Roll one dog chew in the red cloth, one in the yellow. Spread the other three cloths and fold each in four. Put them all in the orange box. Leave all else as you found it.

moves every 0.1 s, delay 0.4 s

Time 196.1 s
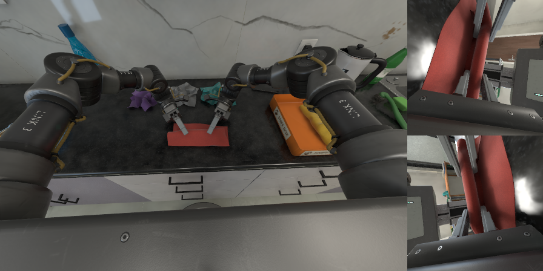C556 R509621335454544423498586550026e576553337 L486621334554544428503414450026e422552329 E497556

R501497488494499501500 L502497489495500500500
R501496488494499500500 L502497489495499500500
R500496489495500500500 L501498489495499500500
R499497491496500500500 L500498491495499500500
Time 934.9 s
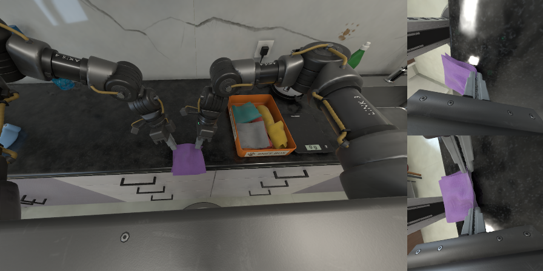C556 R497624323473592472491526596002e576548337 L474624322530592476499526597003e402527320 E497556

R499500520504501501500 L499501520504500500500
R499501518504501501500 L499501518504500500500
R500501516504500500500 L500500516504499500500
R499502513503500500500 L499502513
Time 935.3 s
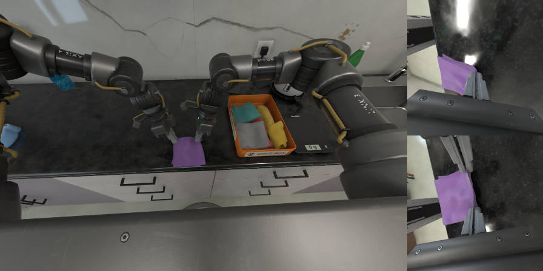C556 R497624332473594478492520598002e575545337 L474624331530594482498520598003e404526321 E497556

R499503510 L499503510502500500500
R499504508501501500500 L499504508
R500503506 L500503506502500500500
R500502503501500500500 L501502504
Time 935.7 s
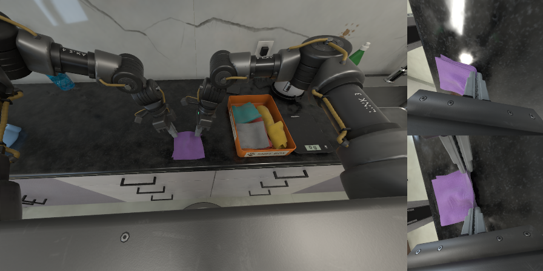C556 R496625339472594483492515598002e574545337 L473625338530594486497515599003e404527321 E497556

R500501501 L500501501
R500501500501500500500
hold
hold
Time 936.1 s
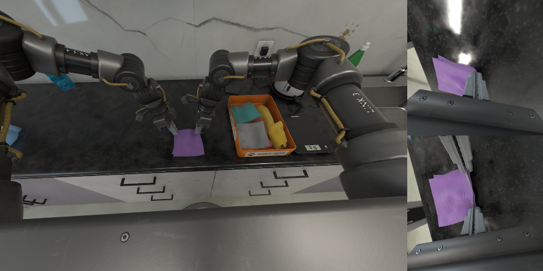C556 R496626342472595484493514599002e574546337 L473626341530595488497514599003e405528322 E497556

R500500500500500500510 L500500500499500501510
R500500501500500500515 L500500500499500501514
L501499501
R499499501500500500512 L500499501500500500516
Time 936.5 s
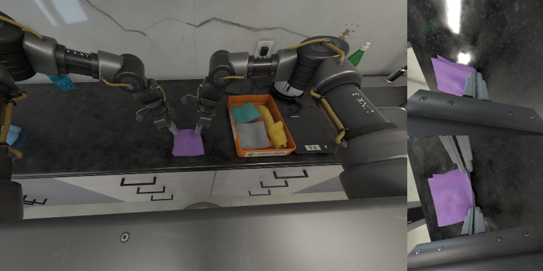C556 R496626342472595485493514599002e574546338 L473626341530595488497513599003e405528322 E497556

R499499501 L500499502
R500498502500500500503 L500499502500500500503
R500499505 L500499504
R500499508501500500500 L500499507501500500500
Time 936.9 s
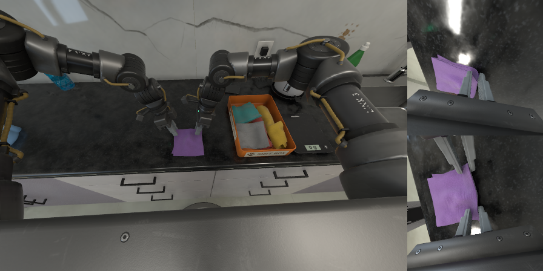C556 R496626342472595485493514599023e574546337 L473626341530595487497514599023e406528322 E497556

R500499510 L499499511
R499499512502501500505 L499499512502500501505
R499498511502501500500 L499498511502499501500
R500498508503501500504 L500498508503499500504
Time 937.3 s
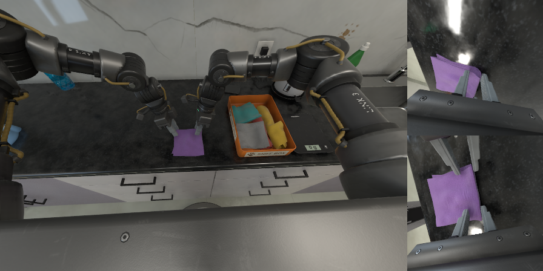C556 R496626344472595485493514599027e573545338 L473626342530595487497514599027e406528322 E497556

R501495504503500500500 L500495504503499500500
R500492501503500500505 L500492500503500500505
R500488498504500500500 L500488498504500500500
R500486497504501500503 L500486498504500500503
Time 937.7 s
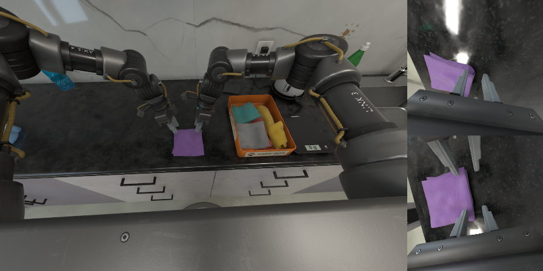C556 R496625348471595487493511599036e572544337 L473625346529595490496512599036e407527322 E497556

R500486498504501501500 L500486498504499500500
R500488498 L501488498
R500494499501500500500 L501493498501500500500
Le503495499
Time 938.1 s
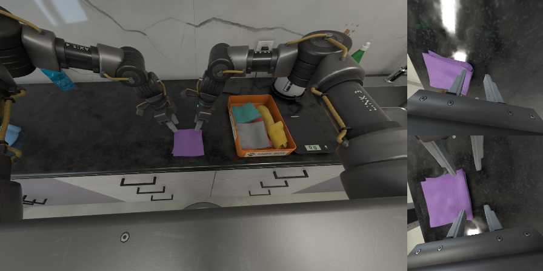C556 R496622348472596492494507600044e573542337 L473622347529595494496507600044e405524321 E497556

hold
hold
hold
R502503494502500500500 L502503495502500500500
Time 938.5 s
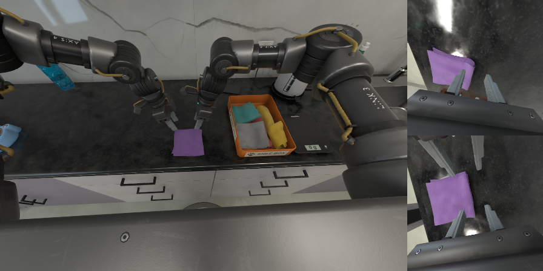C556 R496618348471596495494504600044e574540337 L473618346529596497495504600044e405522320 E497556

R504506489503500500503 L504507490503499500503
R505509487503500500500 L505510487503499500500
R504510489502501501500e507505500 L505511489503500500500
R503511492 L504511493
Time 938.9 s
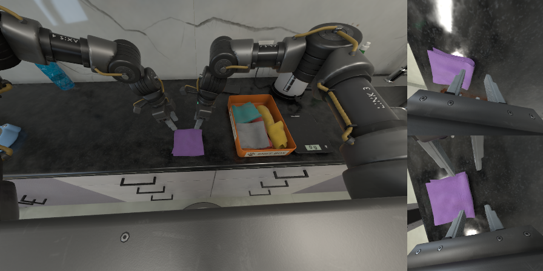C556 R496618348471596495494504600044e574540337 L473618346529596497495504600044e405521320 E497556

R502511495 L502511496
R501510498 L501510499
R500510499 L500510499
R500508499 L500508499
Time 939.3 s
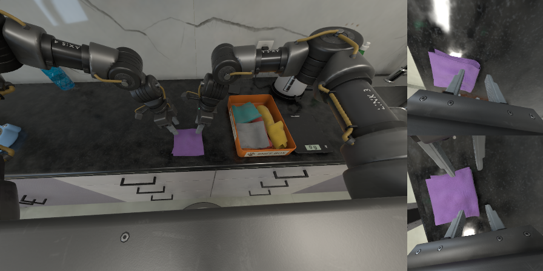C556 R497622343470596499495500600047e577542337 L475622342529596502495500600047e405524321 E497556

R500507499 L500506499
hold
hold
L500500500
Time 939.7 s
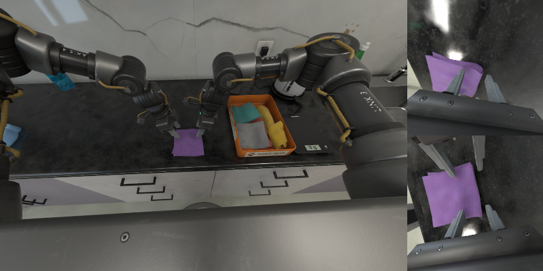C556 R498626342470595499495500600047e577545337 L475626341529596502495500600047e405526322 E497556

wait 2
L500501500
R500502500 L500502500
R500503500 L501503500
R499503500 L501503500
R499503500 L501503500
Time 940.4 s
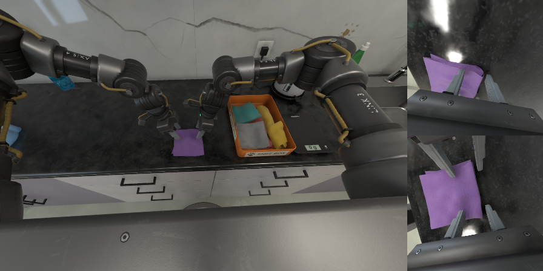C556 R498627342470595499495500600047e577546337 L475627341529596502495500600047e406527322 E497556

R499503500 L501503500
R499503500500500500494 L501503500500500500494
R499503500
R499504500
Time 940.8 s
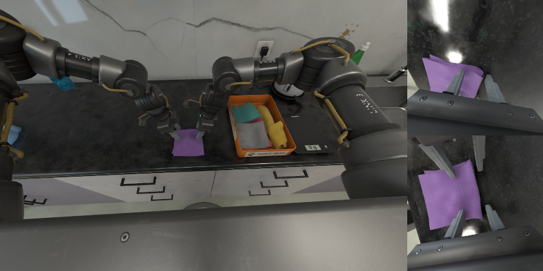C556 R498628342470595499495500600047e577546337 L475628341529596502495500600047e406528322 E497556

hold
R500503500500500499495 L499502501501499500495
L500503501
L500503501500500500497
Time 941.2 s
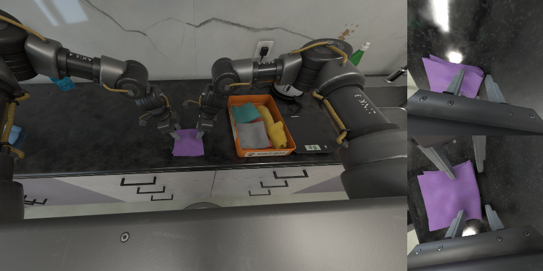C556 R497629342470595499495500600041e576547338 L476628341529596501495500600041e406528323 E497556

hold
R500503501501500500494 L499503501500500500497
hold
L499503501501500500497
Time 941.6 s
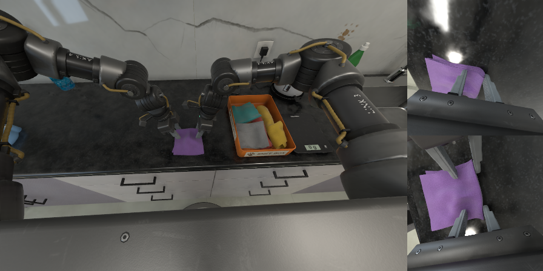C556 R497629342471596498495500600036e576547338 L476628341529596502494500600034e406528323 E497556

R500504501500500500500
R500504501500500500494 L500503501500500501496
R500503501
hold
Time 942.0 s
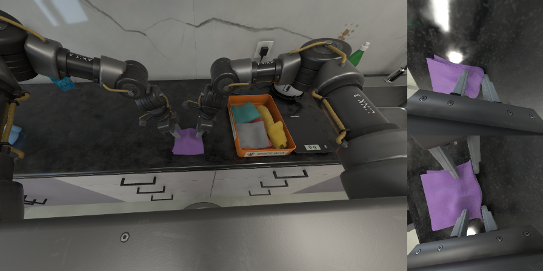C556 R497629342471596499495499600030e576547338 L476628341529596501495500600028e406528323 E497556

hold
R501503501500500500494 L499503501501500500494
hold
hold
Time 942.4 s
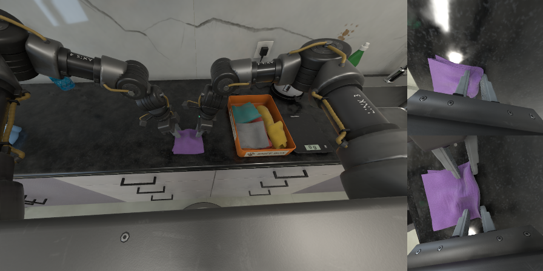C556 R497629342471596499495500600025e576547338 L476628341529596501495500600025e406528323 E497556

R500504501
R500504501500500500494 L499503501500500500494
hold
R500503500
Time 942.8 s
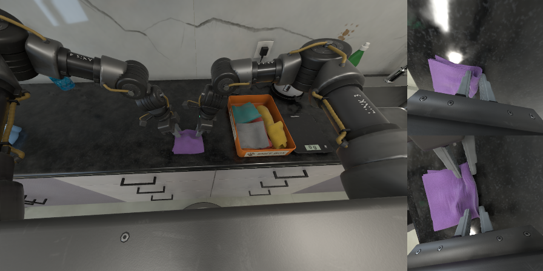C556 R497629342471596499495500600020e576547338 L476628341529596502495500600020e406528323 E497556

hold
R500503500500500500492 L500504500500500500492
R500504500500500500492 L499504500500500500492
R500505500500500500495 L499504499500500500494
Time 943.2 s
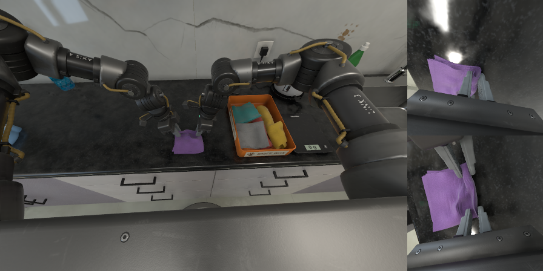C556 R497629342470595499495500600015e576547338 L476628341529596502495500600015e406528323 E497556

R500504500 L499503500499500500494
L499504500499500500494
hold
R501503500
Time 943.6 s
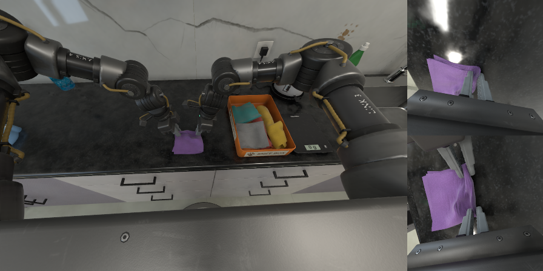C556 R497628342470595499495500600004e576547338 L476628342529596502495499600012e406528323 E497556

R501503500500500499490
hold
hold
L499504499500500501500
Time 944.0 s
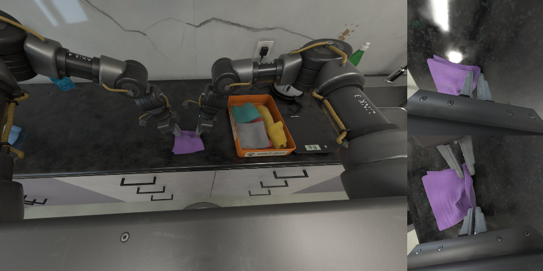C556 R497629342470595499495499600004e577547338 L476628342530596502495500600011e406528322 E497556

hold
hold
R500498499498499499500 L499499498498500500500
R501493498497499499500 L499494497497500500500
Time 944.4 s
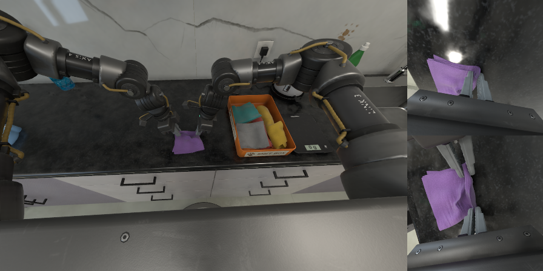C556 R497629342470595499495499600004e576547338 L476628341529596502495500600011e406528322 E497556

R501488497497499499500 L499488496496500500500
R501484496496499500500 L500484496496500500500
R500481495496499500500 L501481495496500500500
R501480495496499500500 L501480494496501500500
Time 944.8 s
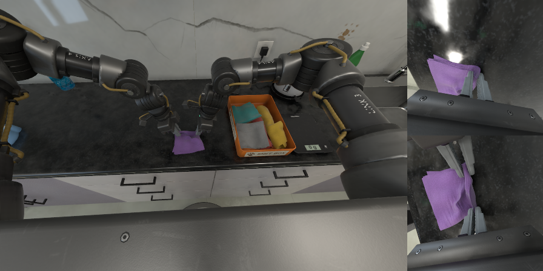C556 R497627342471596497494501600004e576546337 L476627341529596500495501600010e406527322 E497556

R501477492496499499500 L501478491496501500500
R502474490496499499500 L502475489496501500500
R504470486496500500500 L504470486496500500500
R506469483496500500500 L506469484496500500500
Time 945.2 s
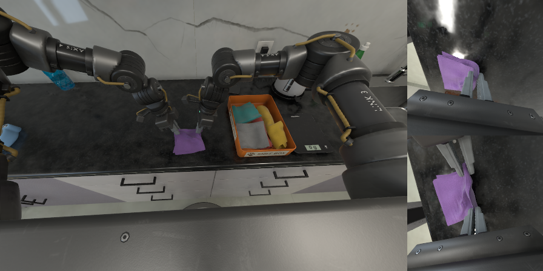C556 R497621340471595492494506600004e577542337 L476620339529596495495506600010e405523321 E497556

R508471481496499500500 L508470482497500500500
R509473480497499500500 L509473480497501500500e502481492
R512478479497499500500e514484495 L511477479497501500500e504483493
R515480477 L515481477497501499500e507486495
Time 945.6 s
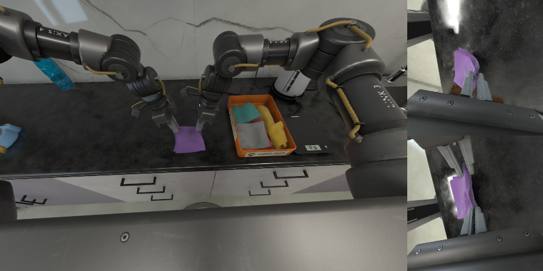C556 R499610335472595487493511599004e579536336 L477609334529595490496511599010e405516318 E497556

R520483474498499500500 L521483474
R525484472498500500500 L525484472498500500500
R530486472497500500500 L530485472
R532487473 L532487473498500500500
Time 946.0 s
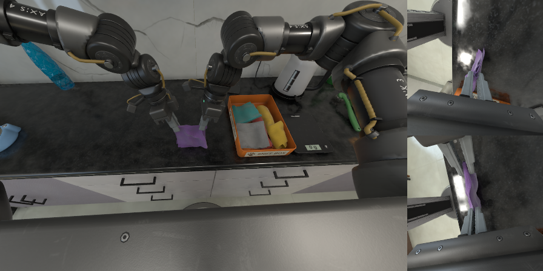C556 R503600327472595484493514599004e584529334 L481599326529595487497515599010e406509315 E497556

R533490475 L534491476
R534493478499499499500 L534494478
R536496481 L536496481
R538497484 L538497484e537496505
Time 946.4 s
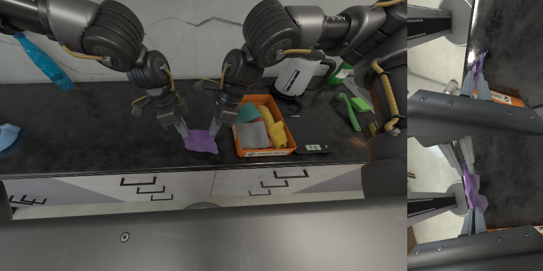C556 R514594316472594482493517598004e595526331 L492593315529594485497517599010e413504316 E497556

R542498486 L542499486e542496504
R543499487 L544499487e545497502
R535500490 L535500490
R523500494 L524500494
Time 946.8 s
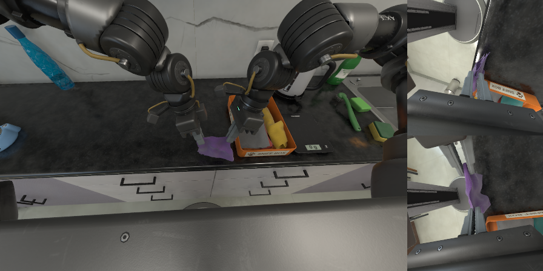C556 R528592309472594482492517598004e609525326 L506592307529594484497517598010e427503318 E497556

R515499497 L515500497
R512499497e515494487 L512500498
R513500496500499499500e513469479 L514500497
R517500496500499500500e511446467 L517499497
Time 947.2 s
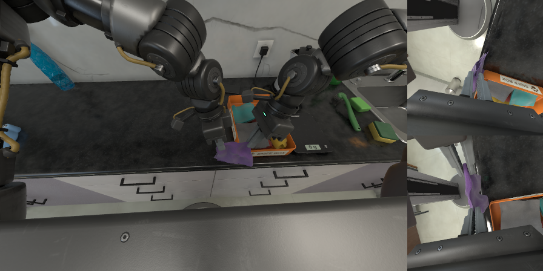C556 R541592305472594481492517598004e622526318 L520592304529594484497517598010e440502318 E497556

R520499497e507434459 L519499496
R521498498e501437457 L520499497
R522499498499501500500e495444460 L522500497
R525501499e501465468 L524502499
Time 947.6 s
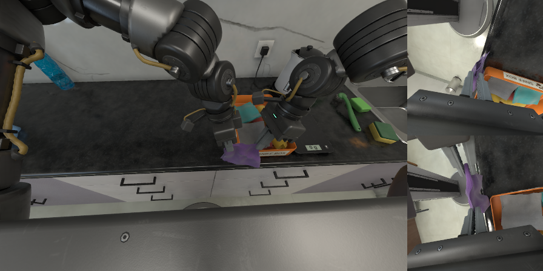C556 R547592303473594481491517598004e628516309 L526592302529594484497518598010e446503318 E497556

R529503499e515493476 L527504500
R530507500500500500500e527516484 L529507500
R529509500e529526488 L528509500
R524509500e525527491 L524509500
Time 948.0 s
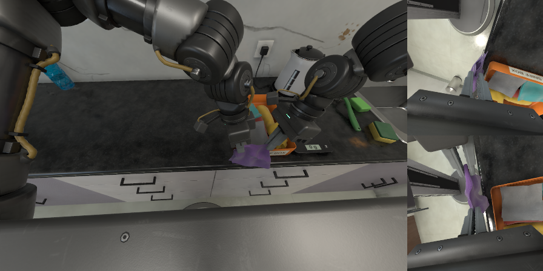C556 R556591303472594481492517598004e628495294 L535591302530594484497517598010e455503317 E497556

R518508500e521525493 L518509500
R511505500e513517497 L510505500
L504502500
hold
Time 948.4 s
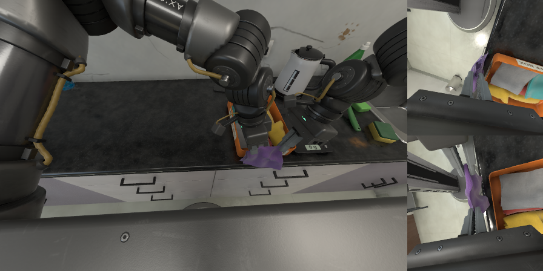C556 R566594303472594481492517598004e638503288 L545595301529594484497517598010e464506316 E497556

hold
hold
hold
hold
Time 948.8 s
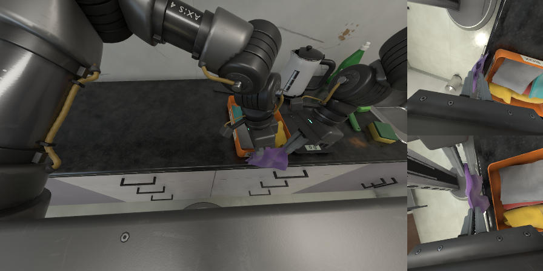C556 R570596303472594481492517598004e642508288 L548597302530594484497517598010e468508316 E497556

hold
hold
hold
R501504501499500500500 L500504501499500500500
R502509501e502511505 L501508501
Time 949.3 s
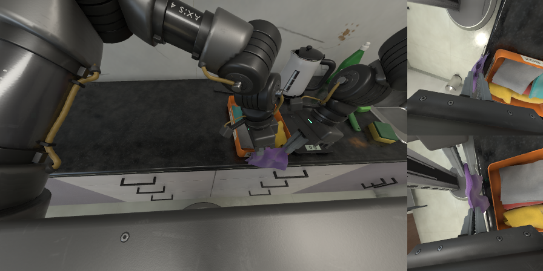C556 R570596303472594481492517598004e642508288 L548596302530594484497517598010e468508316 E497556

R502514503498500500500e504518509 L501512502498501500500
R502515503e504521510 L501514503
R502515504498500500500e503518510 L500514504498500499500
R501513504e501515509 L500513505
R500512507499500500500e499513509 L499511507499500499500
R499511509499500500500e497512510 L499510510499500500500
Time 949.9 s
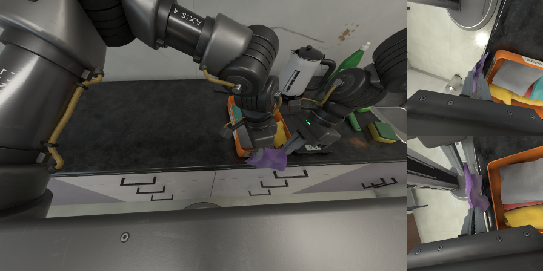C556 R570599304472594479492519598004e643513291 L548599302530594482498519598010e469511317 E497556

R499510513e496511511 L498510513
R498509515499500500500e496514513 L498509515499500500500
R498507517e496513512 L498508516
R498506517e493510512 L498506517
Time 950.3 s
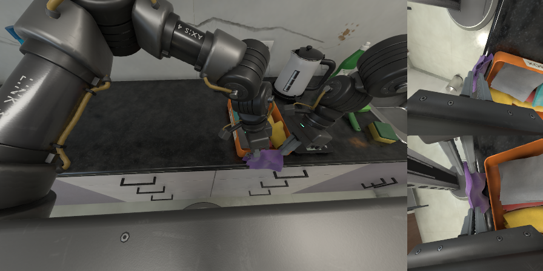C556 R571605306472593478492521598004e643519294 L548604304530593481498521598010e468515319 E497556

R498505517e492506511 L497505518
R498504517e492502510 L498504518
R498504518 L498503518
R498503519501500500500 L498503519501500500500
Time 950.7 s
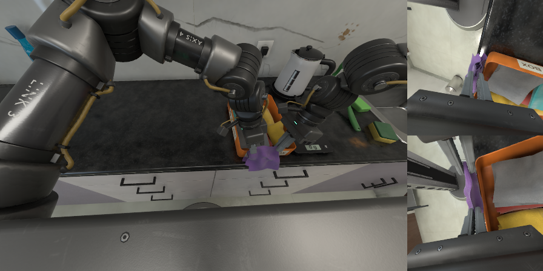C556 R570608312472593477492522597004e641523299 L548608310530593480498522598010e468518320 E497556

R498502520502500500500 L498502520502500500500
R498501520 L498502520
R498502519502500500500 L498502519502500501500
R499502519 L498502519
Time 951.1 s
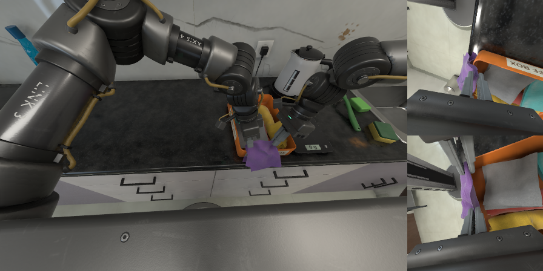C556 R569610319472593477492522597004e638524303 L547609317530593480498522598010e467519321 E497556

R499502519502500500500 L499502519502499500500
R499501520 L499503520
R498501519 L499503519
R498501519501500500500 L498503519501500500500
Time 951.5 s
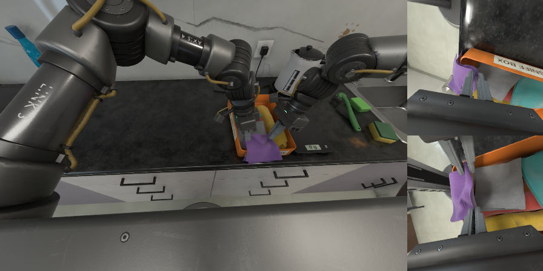C556 R569610326472594479492519598004e635524306 L546610325530594482498520598010e468520321 E497556

R499501519 L498503519502500500500
R499501518502500500500e493497506 L499503518
R499501516e492496506 L500504516502500500500
R499501514502500500500 L500504514
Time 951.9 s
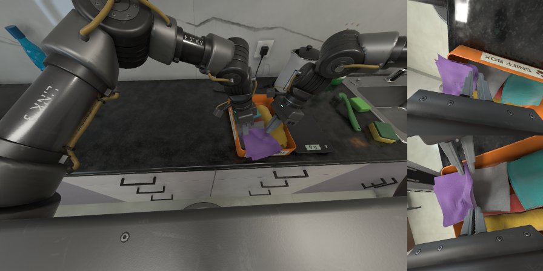C556 R568611334472594480492518598004e632524309 L546611333530594483497518598010e469522321 E497556

R499502512 L500505512502499500500
R499503510502501500500 L499507510
R499504509502501500500 L499510509502500500500
R499505508502500500500 L500510508502500500500
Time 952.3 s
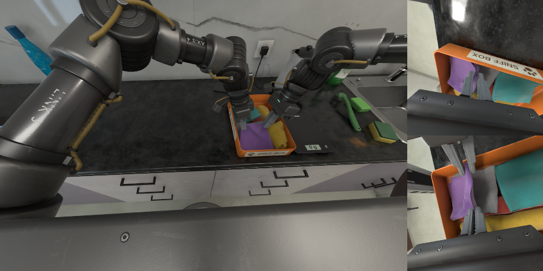C556 R568611341472594482492516598004e629524312 L546613340530594486498516599010e471523321 E497556

R499505506502500500500 L500510507
R500505505 L500508505502499501500
R500502503 L500505503
L500501501501500500500
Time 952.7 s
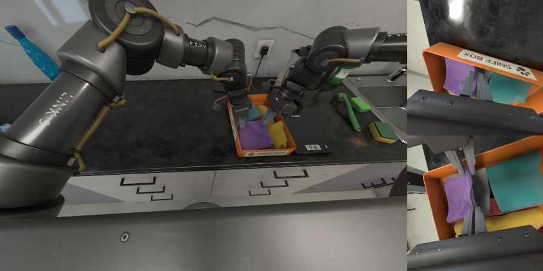C556 R567613345472595485493514599004e628524313 L545616344530595488497514599010e472526322 E497556

hold
hold
R499500500
hold
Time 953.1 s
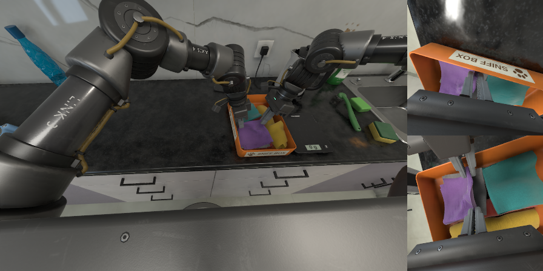C556 R567614347472595486493512599004e627525313 L546619345529595490496512599010e473527322 E497556

R500500500500500500510 L500500500499500500508
R500500500500500500505
R500499500500500500512 L500501501500500500510
R500499501 L500501501500500500506
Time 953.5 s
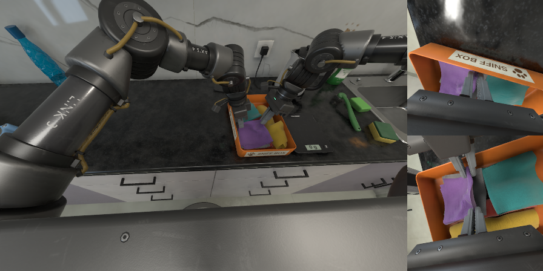C556 R567614347472595486493512599004e627525314 L545618346530595490497512599010e472527322 E497556

R500499502500500500512 L500501501500500500506
L500500501
R499500502500499500504 L499500502500500500509
R499499504 L499500504
